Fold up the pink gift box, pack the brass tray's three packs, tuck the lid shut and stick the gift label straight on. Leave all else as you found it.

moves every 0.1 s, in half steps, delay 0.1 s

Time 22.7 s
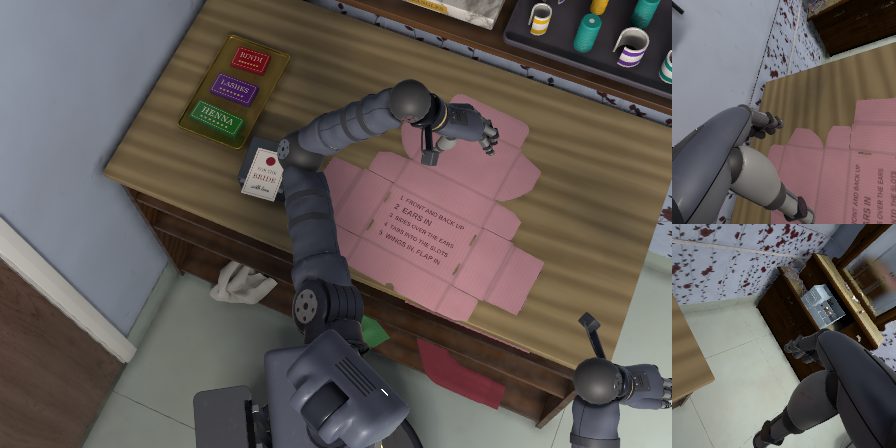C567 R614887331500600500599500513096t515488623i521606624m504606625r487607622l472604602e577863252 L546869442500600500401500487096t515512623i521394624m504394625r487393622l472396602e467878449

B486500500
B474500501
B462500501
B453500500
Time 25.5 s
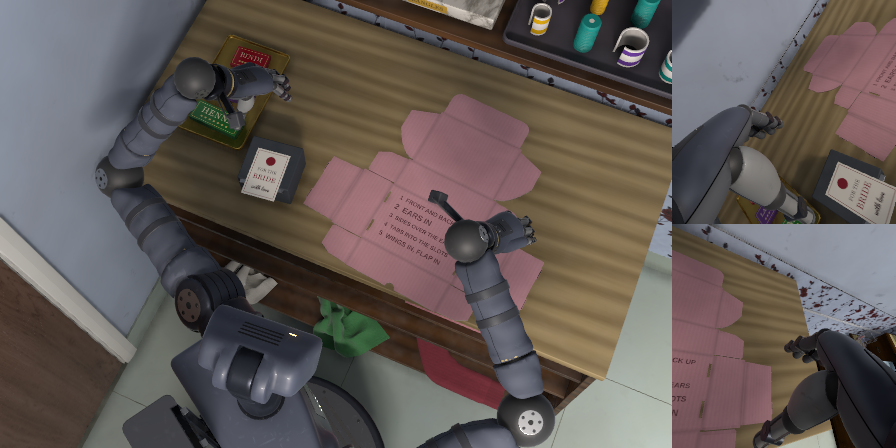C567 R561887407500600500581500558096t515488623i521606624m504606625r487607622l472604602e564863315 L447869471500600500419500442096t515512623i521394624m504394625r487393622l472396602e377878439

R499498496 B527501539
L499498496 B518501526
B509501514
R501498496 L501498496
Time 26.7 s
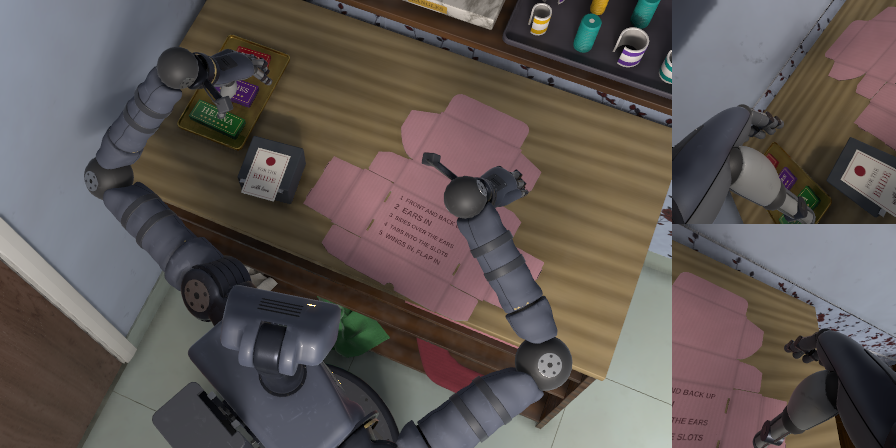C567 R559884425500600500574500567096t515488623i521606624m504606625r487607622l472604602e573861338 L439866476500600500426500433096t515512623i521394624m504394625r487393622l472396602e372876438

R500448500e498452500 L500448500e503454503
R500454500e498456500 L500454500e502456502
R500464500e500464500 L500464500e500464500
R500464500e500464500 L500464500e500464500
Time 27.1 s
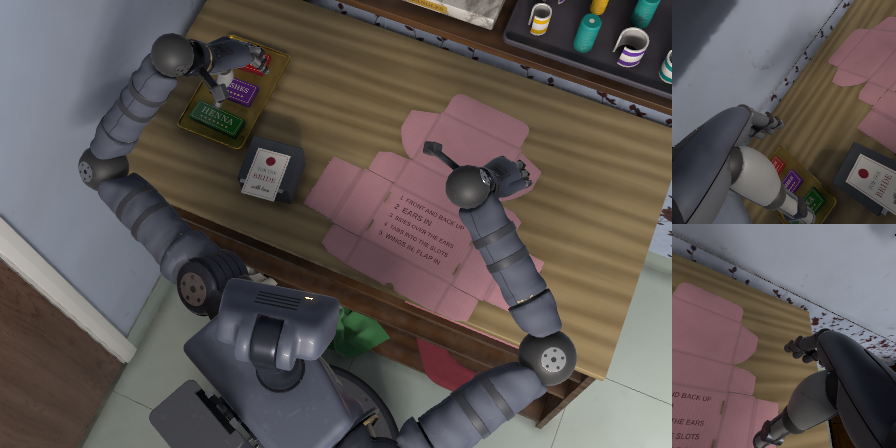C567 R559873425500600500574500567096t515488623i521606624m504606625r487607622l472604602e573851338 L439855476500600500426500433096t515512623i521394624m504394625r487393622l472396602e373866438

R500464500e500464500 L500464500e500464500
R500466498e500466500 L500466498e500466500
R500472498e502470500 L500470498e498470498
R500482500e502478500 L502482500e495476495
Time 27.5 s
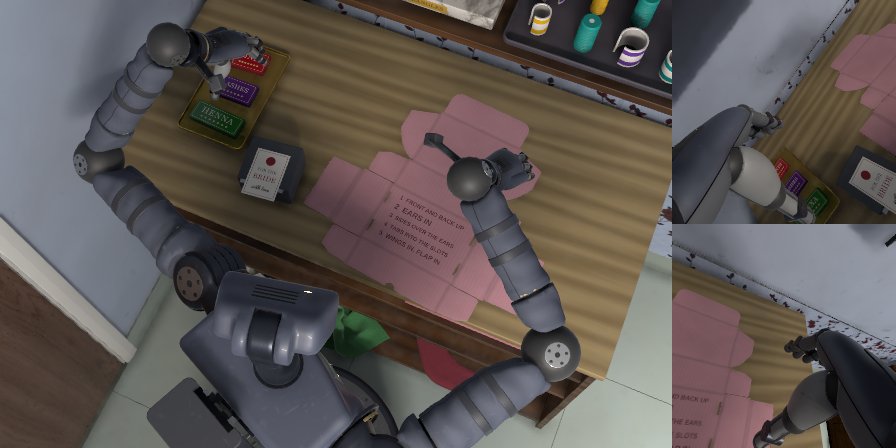C567 R559866424500600500574500567096t515488623i521606624m504606625r487607622l472604602e573843338 L439848476500600500426500433096t515512623i521394624m504394625r487393622l472396602e373859438

hold
L500502500
hold
hold
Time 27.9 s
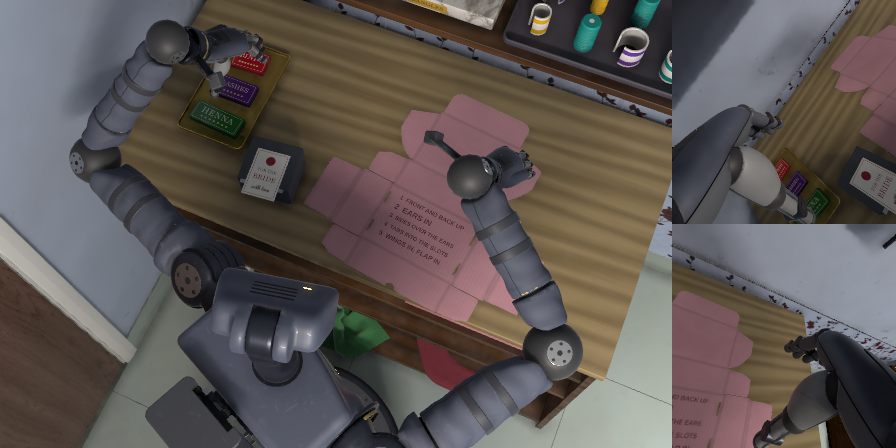C567 R559865425500600500574500567096t515488623i521606624m504606625r487607622l472604602e573841338 L439847476500600500426500433096t515512623i521394624m504394625r487393622l472396602e372856437

hold
E488501
E461504
E429508
E406510
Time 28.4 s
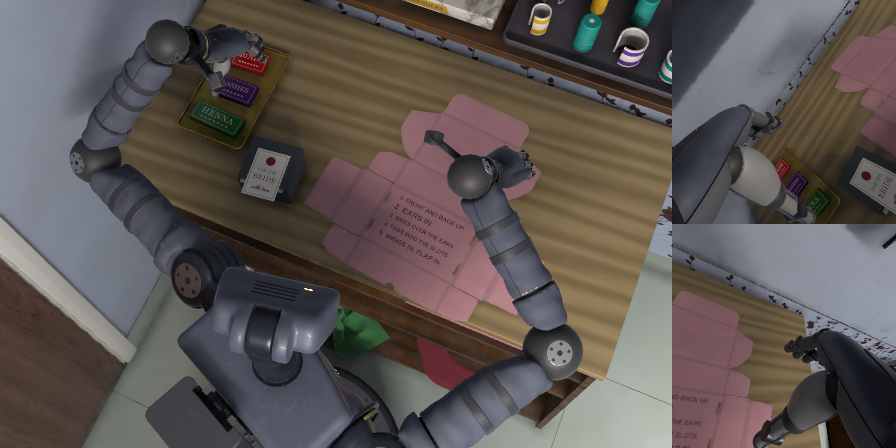C567 R559864425500600500574500567096t515488623i521606624m504606625r487607622l472604602e573841338 L439847476500600500426500433096t515512623i521394624m504394625r487393622l472396602e372856437

E403510
E422508
hold
hold
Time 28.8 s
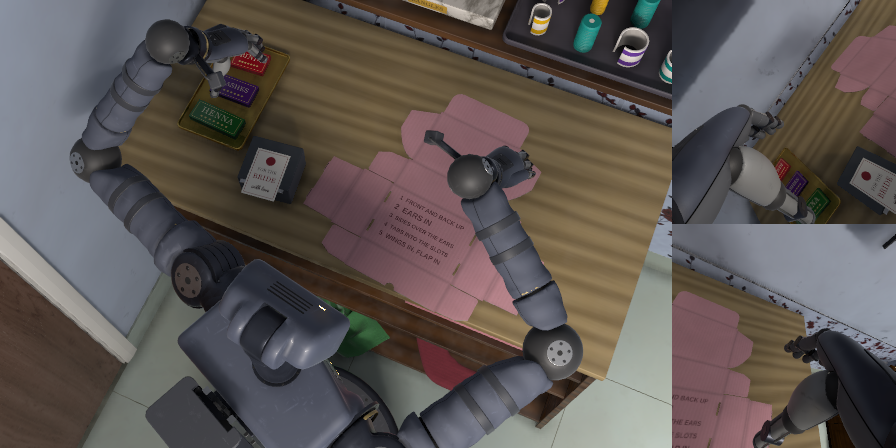C567 R559864425500600500574500567096t515488623i521606624m504606625r487607622l472604602e573841338 L439847476500600500426500433096t515512623i521394624m504394625r487393622l472396602e372856437

hold
hold
hold
hold
hold
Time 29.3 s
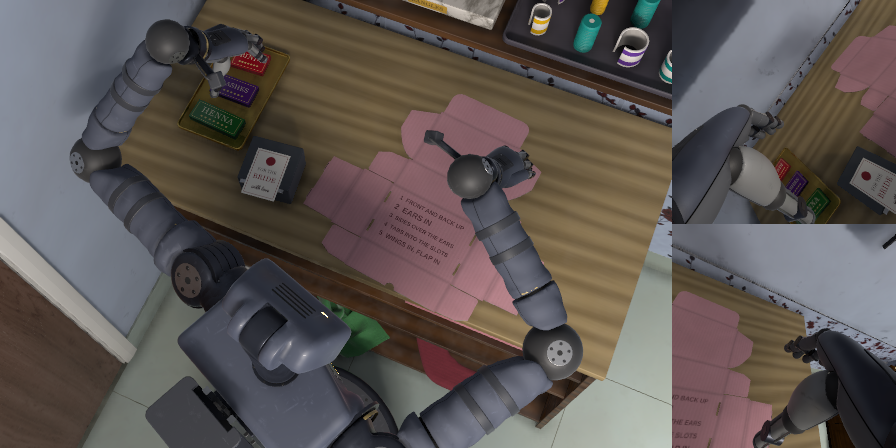C567 R559864425500600500574500567096t515488623i521606624m504606625r487607622l472604602e573841338 L439847476500600500426500433096t515512623i521394624m504394625r487393622l472396602e372856437

hold
R496502501501500501500
R488508505504500507500
R478514512506498513500e501502499
R468518515508498517500e501504499
R457522518510500523500e500508503
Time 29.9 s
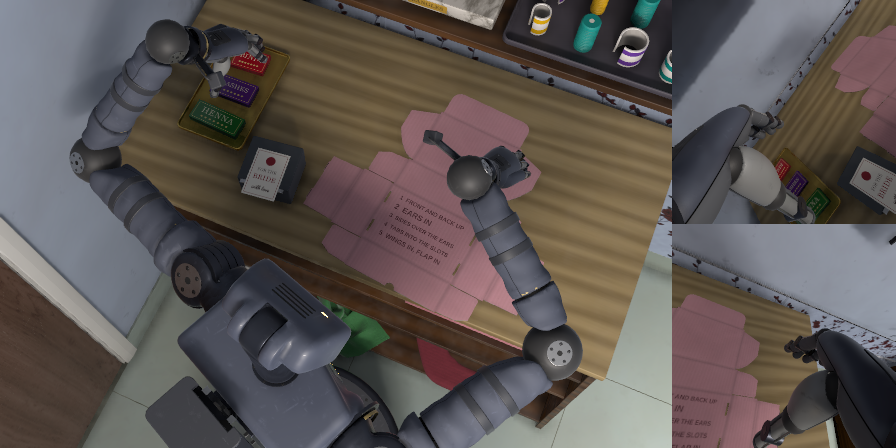C567 R556866426495600502574502567096t515488623i521606624m504606625r487607622l472604602e574841338 L439846476500600500426500433096t515512623i521394624m504394625r487393622l472396602e372856437

R444528521514500530500e503518500
R432528521515500538500e503520500
R423528522513502545500e501520501
R411528518513506553500e501522501
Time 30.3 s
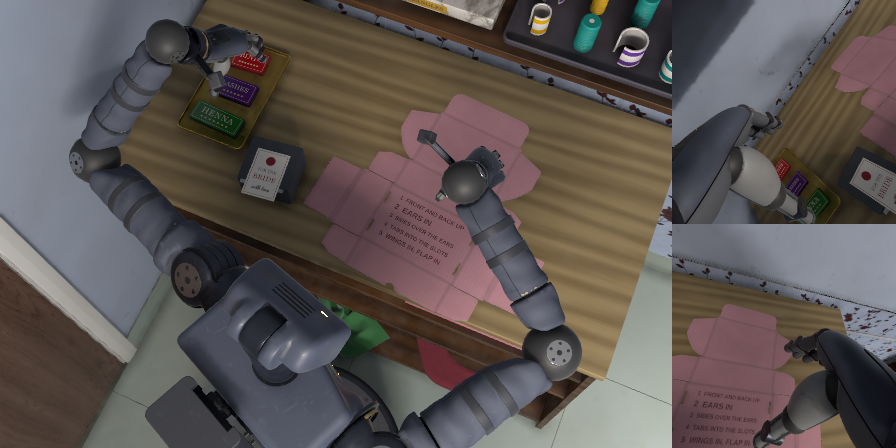C567 R543871431473596512572512568096t515488623i521606624m504606625r487607622l472604602e574844338 L439847476500600500426500433096t515512623i521394624m504394625r487393622l472396602e372856437

R402522517511508560500e501526501
R395518512510510567500e501530501
R391510508506512575500e501530499 Le500498500
R391500502500516584500e503530497
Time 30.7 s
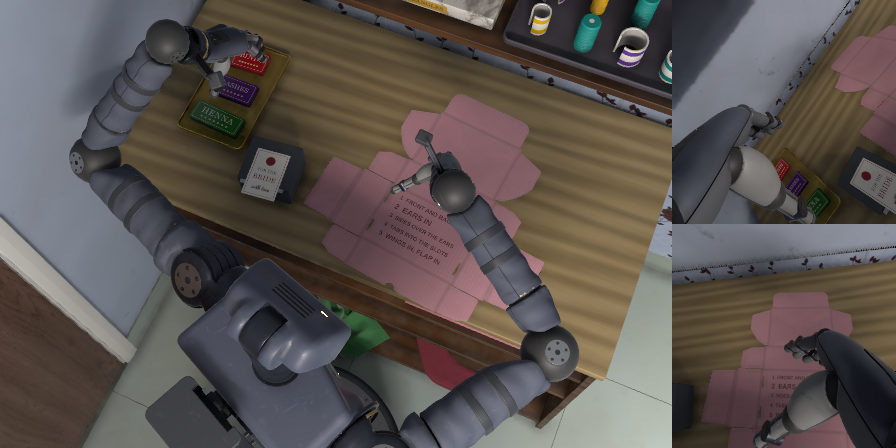C567 R521876435436574521565537566096t515488623i521606624m504606625r487607622l472604602e574850339 L439846476500600500426500433096t515512623i521394624m504394625r487393622l472396602e372856437

R394490496493520590500e500532500
R398480492484522596500e500540497
R408472491477522602500e499540499
R421464491470524606500e497536500
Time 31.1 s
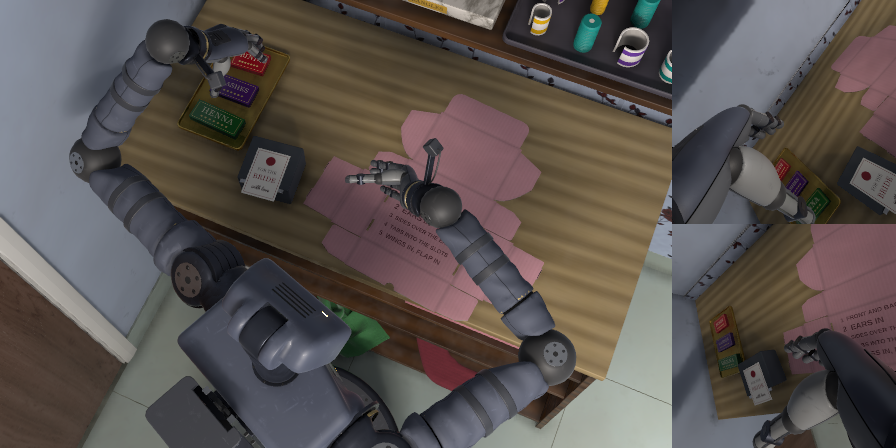C567 R496872435407521531536575555096t515488623i521606624m504606625r487607622l472604602e574857339 L439846476500600500426500433096t515512623i521394624m504394625r487393622l472396602e372855437

R438458491462524607500e497542497
R454454494457524610500e494538500
R470454497454522612500e494540497
R484458501449520614500e493542498
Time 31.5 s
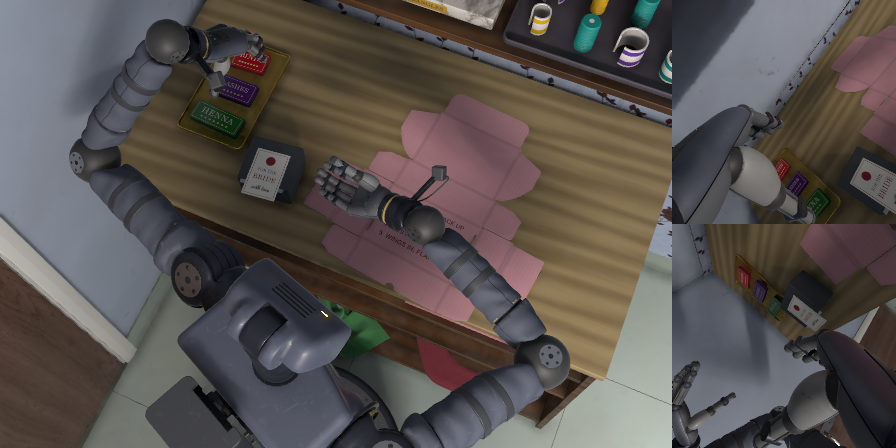C567 R482861434424460551472591529096t515488623i521606624m504606625r487607622l472604602e573865339 L439846476500600500426500433096t515512623i521394624m504394625r487393622l472396602e372856437

R497464503448518612500
R510474505447516611500
R520490507444516608500e487536504
R525508507443516606500e487534504
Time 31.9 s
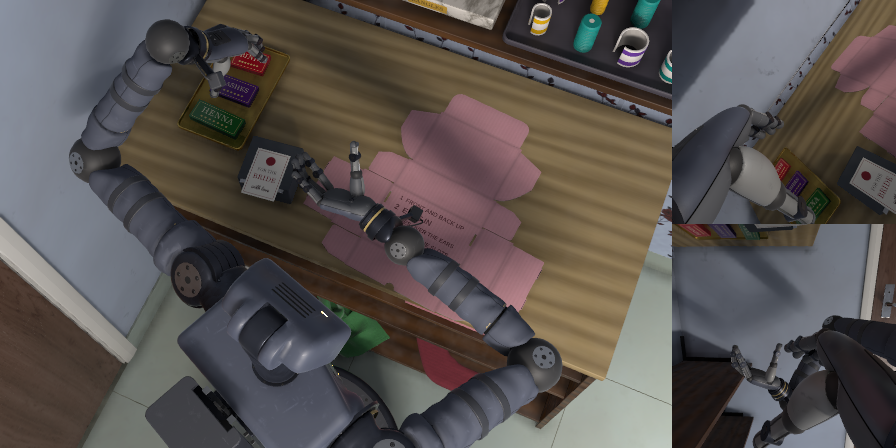C567 R483852436478444580412547509096t515488623i521606624m504606625r487607622l472604602e571873339 L439847476500600500426500433096t515512623i521394624m504394625r487393622l472396602e372856437

R527526506444516605500e487532504
R527540500446518601500e486532502
R526552496447518597500e486532502
R522562488449520592500e484530504
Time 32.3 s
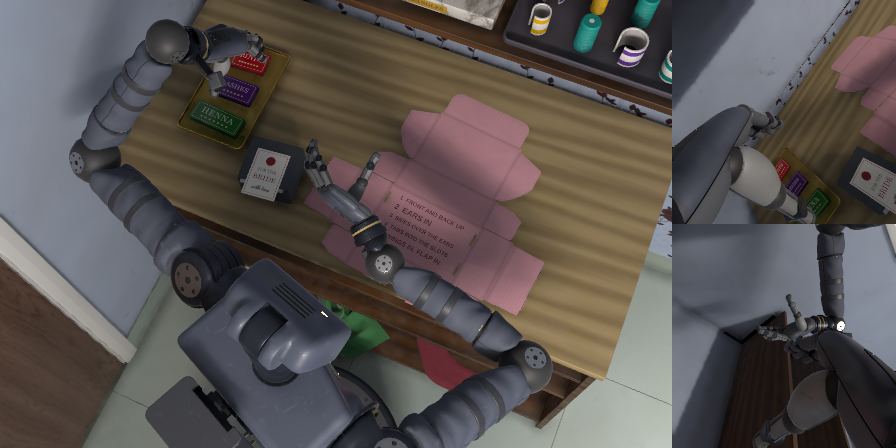C567 R491859438520485597405474516096t515488623i521606624m504606625r487607622l472604602e568879340 L439846476500600500426500433096t515512623i521394624m504394625r487393622l472396602e372856437

R516564482451522585500e483528505
R511560476455524576500e483520508
R504556472459524567500e484516509
R500550467462524559500e484512512
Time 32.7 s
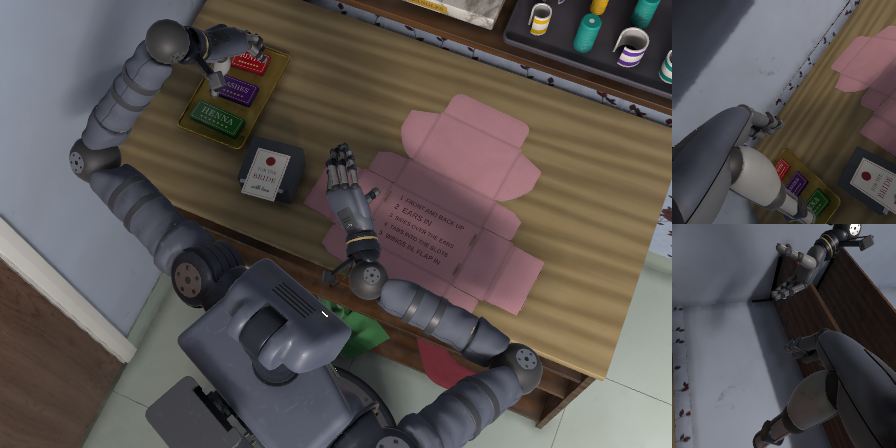C567 R495874434528537588442434547096t515488623i521606624m504606625r487607622l472604602e565885341 L439846476500600500426500433096t515512623i521394624m504394625r487393622l472396602e372856437

R497546464465524554500e481516512
R498540462468524545500e484512512
R496536460470522538500e484508512
R493532460473520533500e485508511
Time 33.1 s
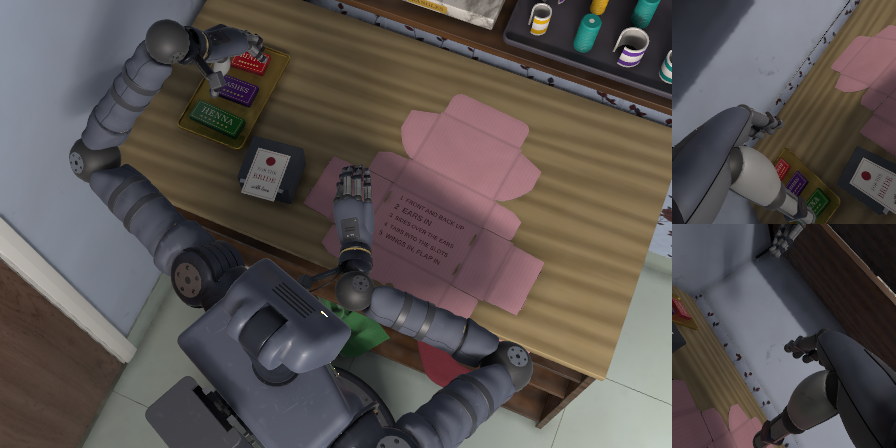C567 R494886426520569569481434572096t515488623i521606624m504606625r487607622l472604602e562888343 L439847476500600500426500433096t515512623i521394624m504394625r487393622l472396602e372856437

R493528463476520527500e485508511
R496524466479518522500e487506509
R497520470482514516500e491504508
R497516473485512513500e493504507
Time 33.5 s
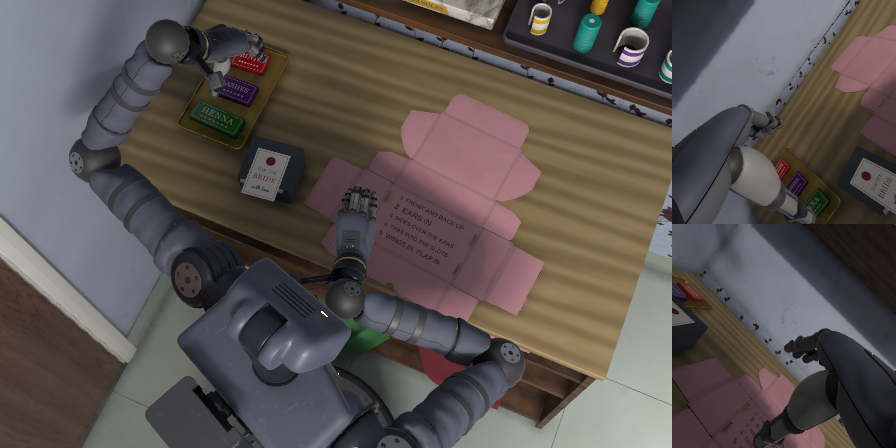C567 R492893417512584553505446584096t515488623i521606624m504606625r487607622l472604602e559890344 L439846476500600500426500433096t515512623i521394624m504394625r487393622l472396602e372856437

R497512479488508511500e494502505
R498508486491506508500e496502504
R500504492
R500502497499502501500
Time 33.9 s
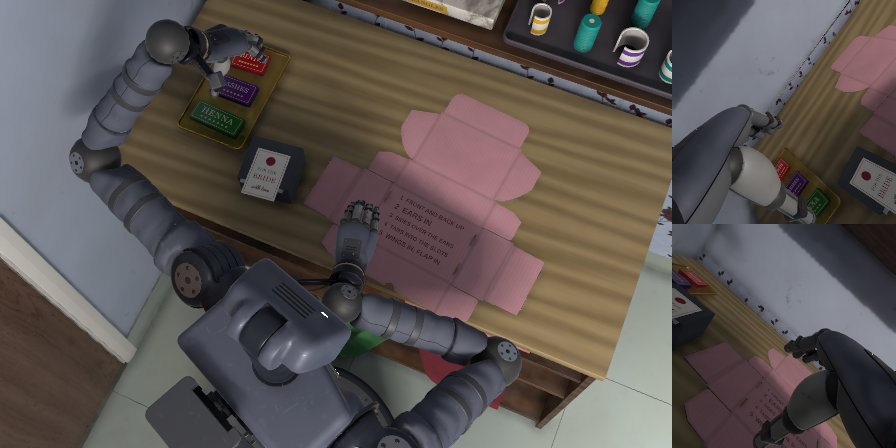C567 R492896412508589544516455588096t515488623i521606624m504606625r487607622l472604602e557891345 L439847476500600500426500433096t515512623i521394624m504394625r487393622l472396602e372856437

hold
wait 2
L500500500
L499502501
L497508503
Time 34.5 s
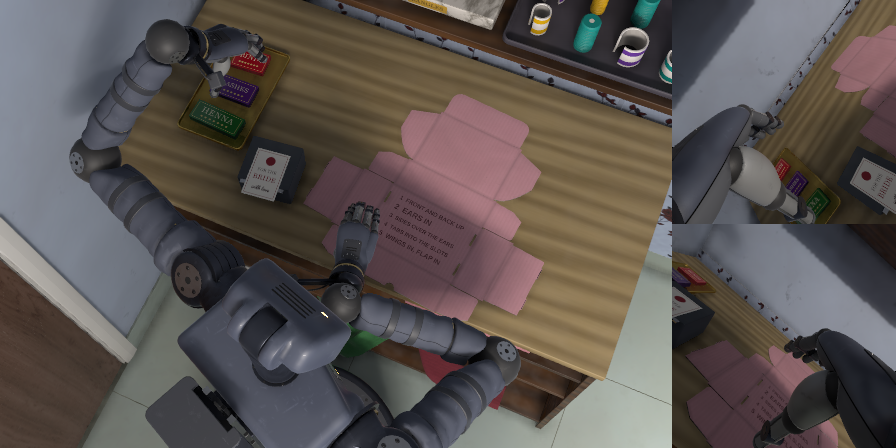C567 R492897411508590543517456588096t515488623i521606624m504606625r487607622l472604602e557891345 L439847476500600500426500433096t515512623i521394624m504394625r487393622l472396602e372856437

L497512506497500500500
L497516506
L495522507496502498500e499518496
L495528510e500524497
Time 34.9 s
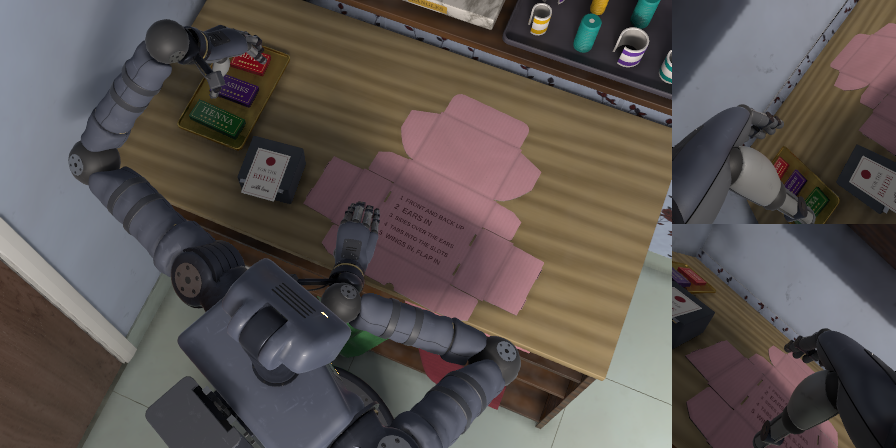C567 R492897411508590543517456588096t515488623i521606624m504606625r487607622l472604602e557891345 L439850477500600498425499433096t515512623i521394624m504394625r487393622l472396602e371857437

L497532511496502498500e499524496
L498536510496504498500e499526496
L501542510493506498500e504532499
L507546510492506497500e503532497
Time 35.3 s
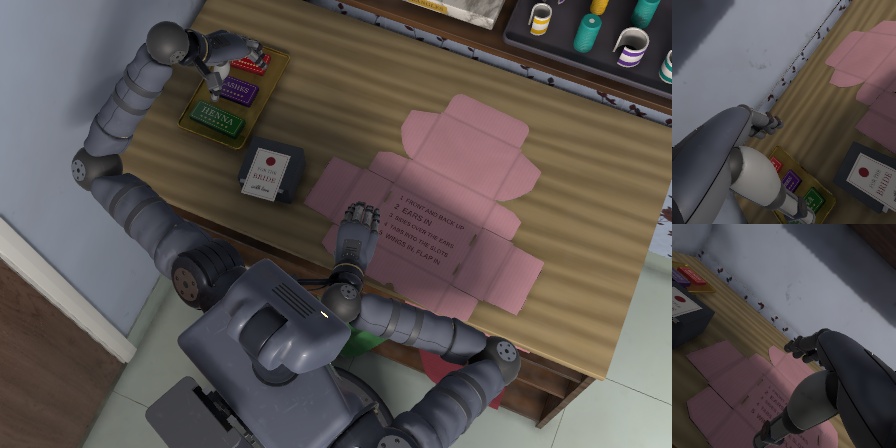C567 R492897411508590543517456588096t515488623i521606624m504606625r487607622l472604602e557891345 L438857479501600495424498436096t515512623i521394624m504394625r487393622l472396602e371862436

L512550510493508495500e506534497
L517556506493510495500e510540499
L524556505493512495500e515542502
L532560503493514495500e520544504
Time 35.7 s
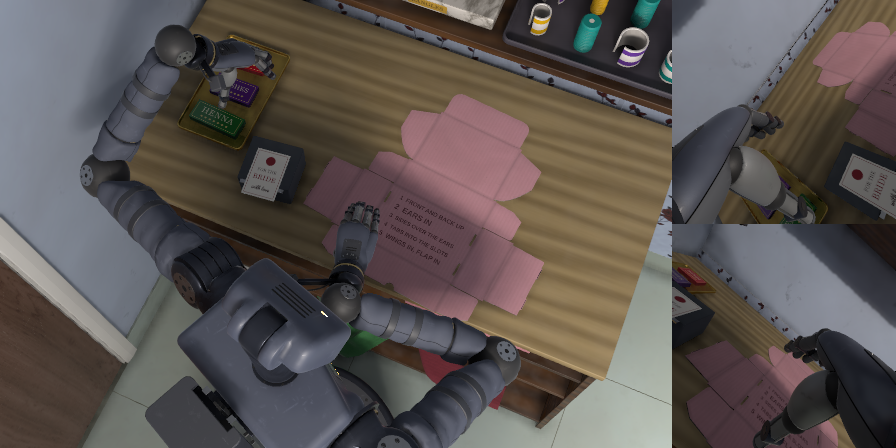C567 R492897411508590543517456588096t515488623i521606624m504606625r487607622l472604602e557891345 L441869481504599489419496441096t515512623i521394624m504394625r487393622l472396602e372870435

L543560499492516494500e525544507
L553560495493518493500e531542510
L563558492495522494500e535544512
L569554486495524494500e542542513
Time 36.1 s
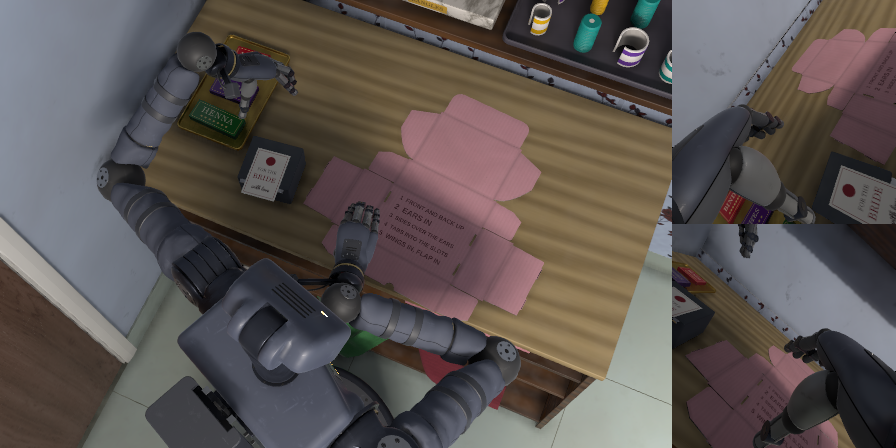C567 R492897411508590543517456588096t515488623i521606624m504606625r487607622l472604602e557891345 L451882481506598482412497452096t515512623i521394624m504394625r487393622l472396602e378879437

L577550481496526493500e546538515
L585546477499526493500e550536517
L588540472500528494500e554532518
L591534466503530494500e559524520
